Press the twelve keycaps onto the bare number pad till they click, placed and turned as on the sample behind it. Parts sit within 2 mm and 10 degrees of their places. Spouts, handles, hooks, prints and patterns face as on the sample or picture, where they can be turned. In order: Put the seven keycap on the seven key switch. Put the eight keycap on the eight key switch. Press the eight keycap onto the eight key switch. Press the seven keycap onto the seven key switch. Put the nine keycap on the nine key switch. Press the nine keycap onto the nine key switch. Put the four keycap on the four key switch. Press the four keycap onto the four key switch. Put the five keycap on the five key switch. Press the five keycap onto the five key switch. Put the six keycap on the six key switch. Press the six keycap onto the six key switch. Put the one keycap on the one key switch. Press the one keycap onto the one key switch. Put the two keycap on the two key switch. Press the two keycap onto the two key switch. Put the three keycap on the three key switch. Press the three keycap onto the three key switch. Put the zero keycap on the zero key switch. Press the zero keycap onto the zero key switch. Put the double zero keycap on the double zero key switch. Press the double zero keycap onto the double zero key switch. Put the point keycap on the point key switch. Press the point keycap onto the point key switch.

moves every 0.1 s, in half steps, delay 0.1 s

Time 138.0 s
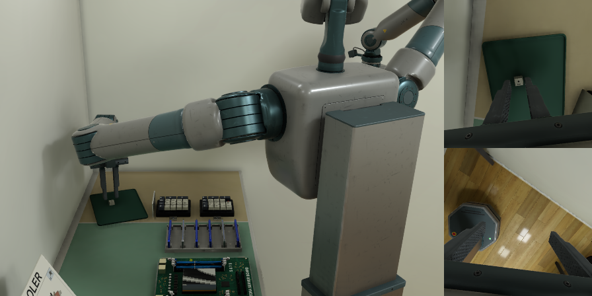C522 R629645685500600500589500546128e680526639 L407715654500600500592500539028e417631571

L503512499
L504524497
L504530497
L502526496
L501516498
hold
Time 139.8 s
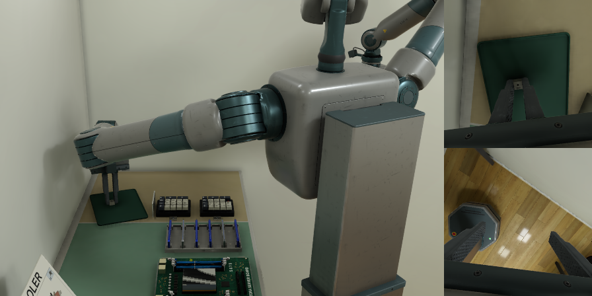C522 R629645685500600500589500546128e680526639 L407720654500600500592500538018e418634572

hold
L499486497
L504472497500498500500
L514446498500488500500
L533428496500474500500e487470496
L564422496500464500500
L596426496500458500500
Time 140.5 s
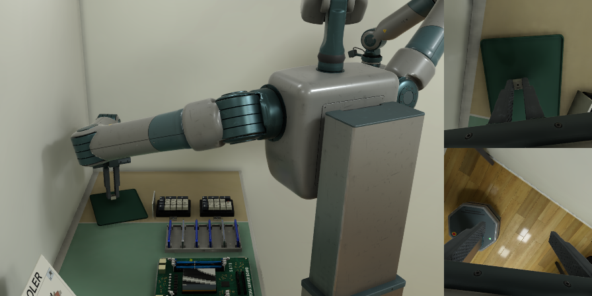C522 R629645685500600500589500546128e680526639 L409713654500600500589500545018e417632570

L623442493500458500500
L637454493500458500500
L643466494501458498500
L646476493499456497500e515514525
L648484492499456497500e521518535
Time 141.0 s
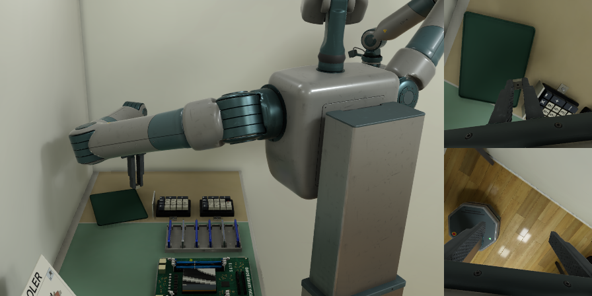C522 R630645685500600500589500546128e680526639 L433703654499600501574500567018e416630570

L648490492499456497500
L648494492499456497500
L648496492501456498500
L648498492500456500500
L650500493500456500500
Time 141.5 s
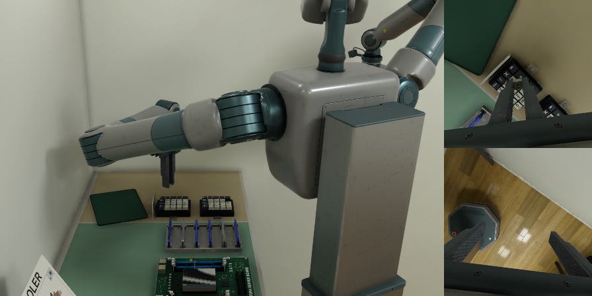C522 R630645685500600500589500546128e680526639 L461702653500600500551500586018e420634576

L648504492500456500500e555540565
L648506492501456498500
L648510494501458498500
L647516491499458497500
L637522493499458497500
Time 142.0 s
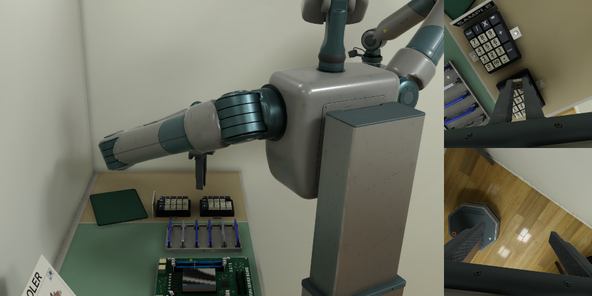C522 R630645685500600500589500546128e680526639 L486703652499600500528500596018e431642588

L623530493500458500500
L594536495500460500500
L565536494500466500500
L534528494501476498500
L515516496
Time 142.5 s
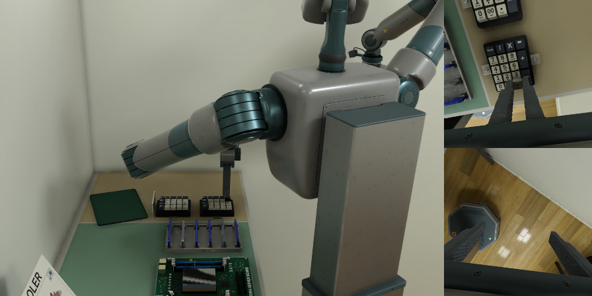C522 R630645685500600500589500546128e680526639 L509709652500600500500500600018e445653597

hold
hold
hold
hold
L501508498e501498503
L501516498
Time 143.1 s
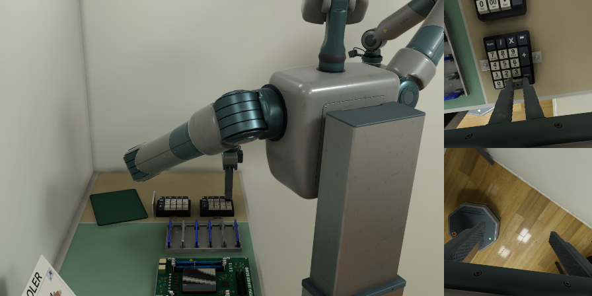C522 R630645685500600500589500546128e680526639 L510711651500600500496500600018e446655596

L499520497
L499516497
hold
hold
hold
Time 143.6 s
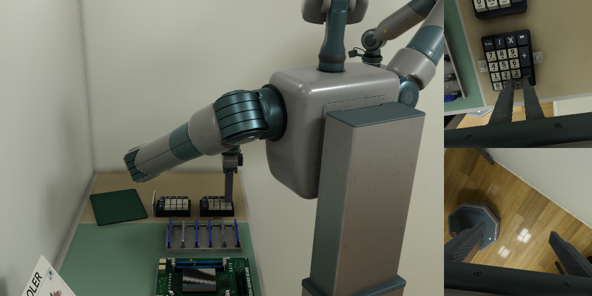C522 R630645685500600500589500546128e680526639 L510714651500600500496500600018e446655596

hold
L499500497500500500505
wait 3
L499496497
L499490497
L499488497
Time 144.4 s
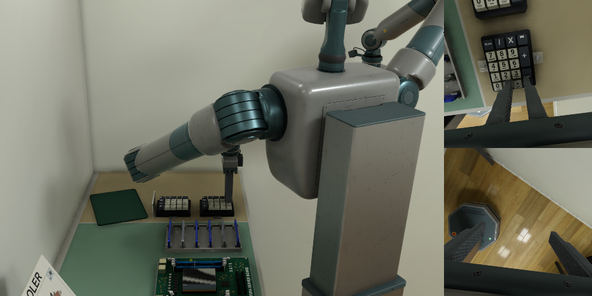C522 R630645685500600500589500546128e680526639 L510714651500600500496500600023e446656596

hold
hold
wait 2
L499500497500500500477
L499502497
L499506497
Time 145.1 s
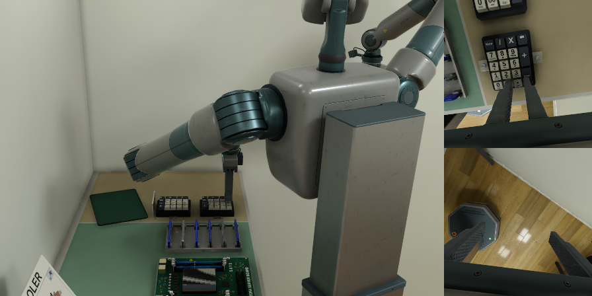C522 R630645685500600500589500546128e680526639 L510713651500600500496500600023e446655596

L499514497
L499530497
L499544497
L499548497
hold
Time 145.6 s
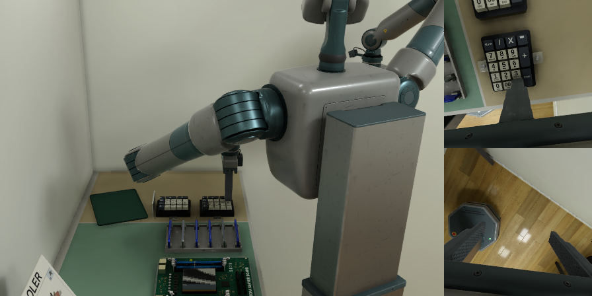C522 R630645685500600500589500546128e680526639 L510714652500600500496500600000e446656596

hold
hold
hold
hold
L499510497
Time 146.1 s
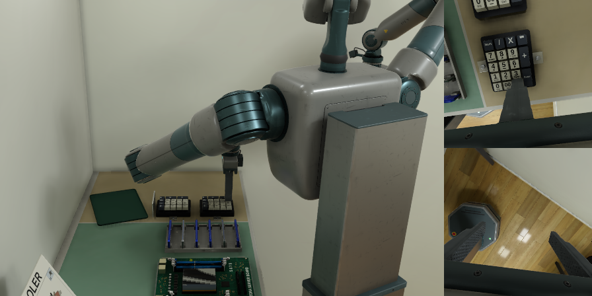C522 R630645684500600500589500546128e680526640 L510714651500600500496500600000e447656596

L499474497500498500540e494486508
L499436497500498500540e489470517
L499402497502500501540e485450526
L501378494502500501521e478422536
L502382492e476412540
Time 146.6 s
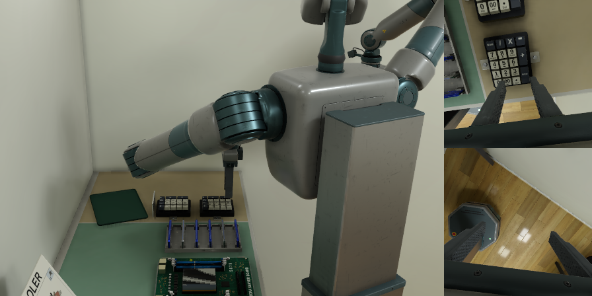C522 R629645686500600500589500545128e680526639 L510706652500600500495500600060e446653598

L501400494500500500500e475410537
L499424497e479418530
L498454499e486442520
L498474499e492464512
hold
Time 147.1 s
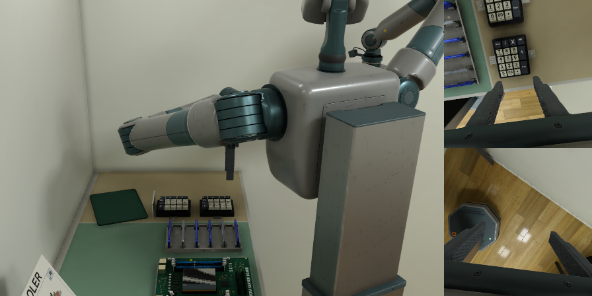C522 R630645685500600500589500546128e680526639 L510690652500600500496500600060e441638604

hold
L500498496
hold
hold
hold
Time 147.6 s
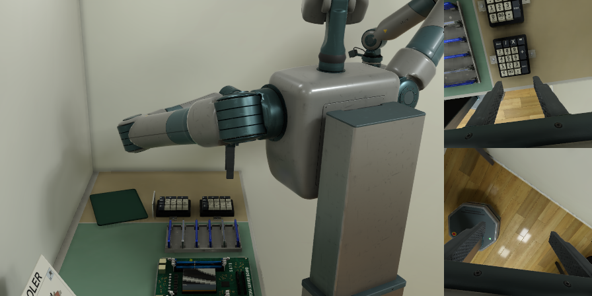C522 R630645685500600500589500546128e680526639 L510689651500600500496500600060e441636605

L499500497
hold
hold
hold
hold
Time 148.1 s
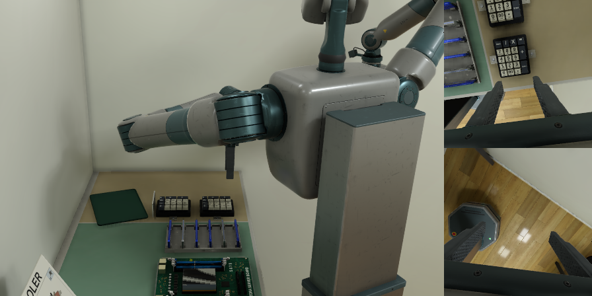C522 R630645685500600500589500546128e680526639 L510689652500600500496500600060e441636605

done
